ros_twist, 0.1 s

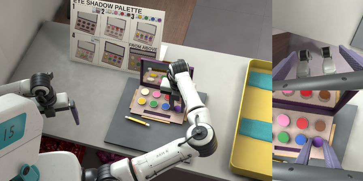R 411 -532 40, 0 0 -100, -43 -90 0, 32. L 367 -66 137, 0 0 -100, 0 -100 0, 128. Base. Camera -409 -333 1404, 57 -3 -82, -14 -99 -7

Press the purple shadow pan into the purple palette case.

right_twist: {linear: {x: 0.002, y: 0.000, z: -0.040}, angular: {x: 0.00, y: 0.00, z: 0.00}}
right_gripper: {position: 0.023}
left_twist: {linear: {x: 0.000, y: 0.000, z: 0.000}, angular: {x: 0.00, y: 0.00, z: 0.00}}
left_gripper: {position: 0.128}
cmd_vel: {linear: {x: 0.000, y: 0.000}, angular: {z: 0.00}}
